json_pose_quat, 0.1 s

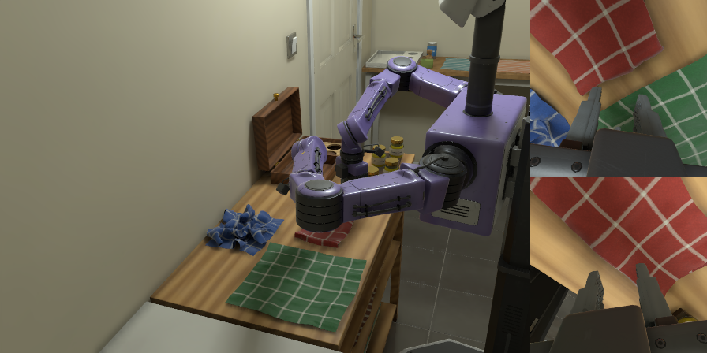R 371 20 879, 0 1 -100, 88 -48 0, 39. L 416 194 878, 0 0 -100, -79 61 0, 39. Base. Camera -167 1277 1642, 50 -74 -45, -85 -53 -7
{"right": {"position": [0.371, 0.020, 0.879], "rotation": [0.003, -0.859, -0.512, -0.004], "gripper": 0.039}, "left": {"position": [0.416, 0.194, 0.878], "rotation": [0.001, -0.441, 0.898, 0.000], "gripper": 0.039}, "base": [0.000, 0.000, 0.000]}

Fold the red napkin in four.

{"right": {"position": [0.374, -0.003, 0.876], "rotation": [0.001, -0.807, -0.590, -0.003]}, "left": {"position": [0.400, 0.184, 0.876], "rotation": [0.001, -0.532, 0.846, 0.000]}}
